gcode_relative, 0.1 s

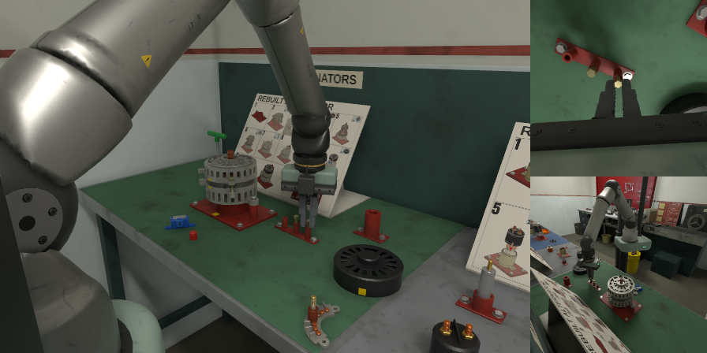R 404 -430 49, 0 0 -100, -56 -83 0, 9. Base. Camera -272 -118 404, 90 -29 -32, -31 -95 -1

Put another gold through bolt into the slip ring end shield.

G91 G1 X0.3 Y0.4 Z7.0 A0.0 B0.0 C0.0 S0.0
